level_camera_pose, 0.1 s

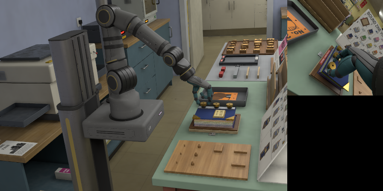R 183 512 1279, 0 100 1, 93 0 -38, 17, tips 12 19 104, 13 60 105, 5 37 62. Base. Camera 588, -3 34 94, 99 10 0
R546628570500600501593500462017t500500500i500500500m500500500 B500500500

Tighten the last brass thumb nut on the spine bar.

R546629570500600500600500509018t500501500i500499500
